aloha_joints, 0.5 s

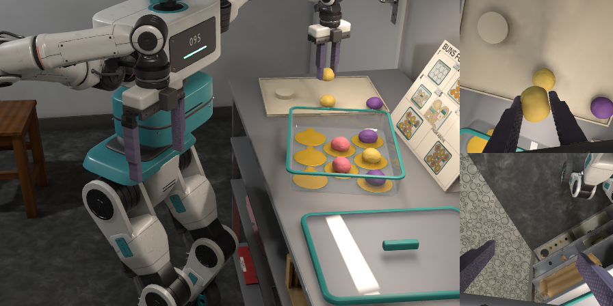R joints 2 110 20 116 -62 100 -149, 324 -391 271, 0 0 -100, 0 100 0, 128. L joints 83 105 -79 113 92 -93 -23, 292 526 125, 1 1 -100, 51 86 2, 40. Torso joints 331. Base. Camera 1018 -1239 901, -46 74 -49, 85 53 0
[1.444, 1.828, -1.379, 1.971, 1.612, -1.619, -0.394, 0.31, 0.041, 1.925, 0.343, 2.023, -1.079, 1.739, -2.592, 1.00, 0.331, 0.000, 0.000, 0.000]

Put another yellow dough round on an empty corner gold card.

[1.401, 1.552, -1.309, 2.195, 1.623, -1.646, 0.271, 0.31, 0.042, 1.923, 0.342, 2.023, -1.080, 1.740, -2.592, 1.00, 0.331, 0.000, 0.000, 0.000]
